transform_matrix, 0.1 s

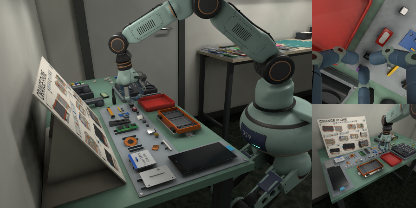R 494 -227 28, -14 -1 -99, 99 1 -14, 18, tips 0 -17 133, 14 9 132, -15 8 132. Base. Camera 739 673 394, -34 -86 -38, -92 38 -4
matrix: -0.007 0.990 -0.141 0.494 1.000 0.005 -0.009 -0.227 -0.008 -0.141 -0.990 0.028; gripper: 0.018; thumb: 0.000 -0.017 0.133; index: 0.014 0.009 0.132; middle: -0.015 0.008 0.132
base: 0.000 0.000 0.000

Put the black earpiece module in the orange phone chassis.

matrix: -0.008 0.990 -0.140 0.494 1.000 0.006 -0.009 -0.227 -0.008 -0.140 -0.990 0.026; middle: -0.015 0.008 0.133
